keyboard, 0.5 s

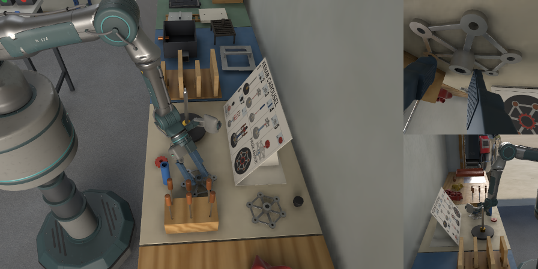R 10 909 597, 52 66 -54, 71 1 70, 46. Base. Camera 944, 0 75 66, 100 -1 0

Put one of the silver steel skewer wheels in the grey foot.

> d3 f7 s5
